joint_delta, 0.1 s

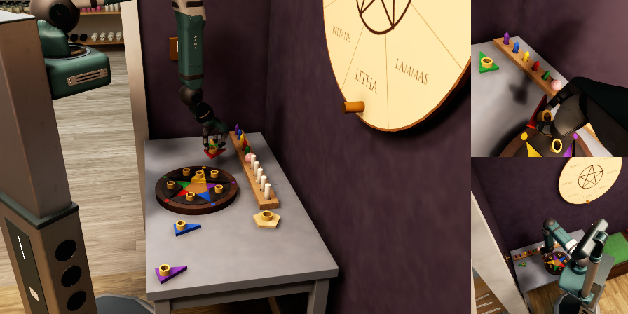R joints 19 71 111 -31 16, 492 -124 100, -6 19 -98, 84 -52 -15, 13, tips 15 26 124, 16 63 125, 7 44 66. Torso joints 895. Base. Camera -519 -1062 782, 68 57 -46, 64 -77 1

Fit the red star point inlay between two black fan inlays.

R525491507562634487t501508498i501492498m500501497 B500500500
